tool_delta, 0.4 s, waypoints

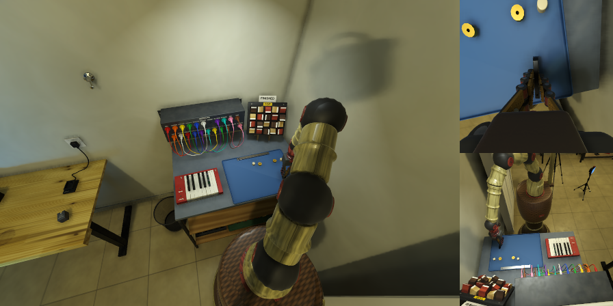R 346 912 593, 0 100 0, 100 0 2, 10. Base. Camera 964, 0 77 64, 100 0 0

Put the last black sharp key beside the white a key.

R496440464500499453497 B500500500
